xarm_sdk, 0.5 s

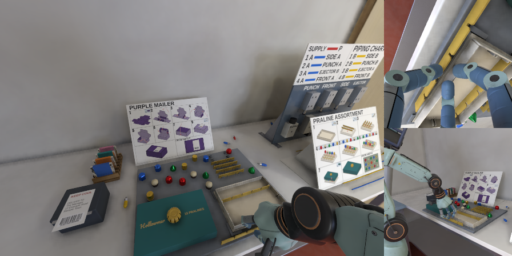R 289 24 908, 35 11 -93, 89 27 37, 16, tips 0 -16 146, 14 8 147, -14 8 147. Base. Camera 88 210 1367, 86 0 -51, 0 -100 0
arm.set_servo_cartesian([289.2, 24.1, 908.2, 158.5, 0.0, 107.2])
arm.set_gripper_position(96)
arm.move_thumb(0.0, -16.4, 146.2)
arm.move_index(13.6, 7.8, 146.6)
arm.move_middle(-13.9, 8.0, 146.5)
base.move(0.0, 0.0, 0.0)

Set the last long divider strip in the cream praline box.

arm.set_servo_cartesian([286.6, 24.1, 895.3, 158.5, 0.0, 107.2])
arm.set_gripper_position(104)
arm.move_thumb(0.0, -16.8, 146.3)
arm.move_index(14.2, 8.3, 146.9)
arm.move_middle(-14.5, 8.5, 146.8)
base.move(0.1, 0.0, 0.0)
